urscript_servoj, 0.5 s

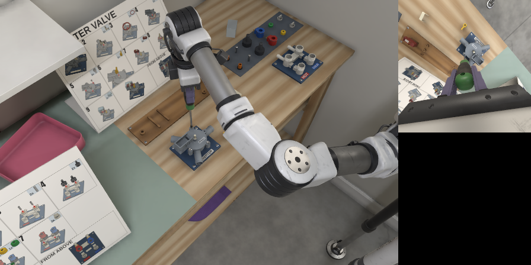R joints -69 106 78 83 74 104 107, 731 233 221, -2 -2 -100, -82 57 1, 31. Torso joints 615. Base. Camera 299 631 931, 38 -39 -84, -71 -70 0
servoj([-1.2087, 1.8479, 1.3565, 1.4550, 1.2886, 1.8226, 1.8700])
rq_move(182)
set_torso([0.615])
set_base([0.000, 0.000, 0.0000])

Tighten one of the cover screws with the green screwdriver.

servoj([-1.1893, 1.8377, 1.3441, 1.4476, 1.3120, 1.8503, 2.8360])
rq_move(205)
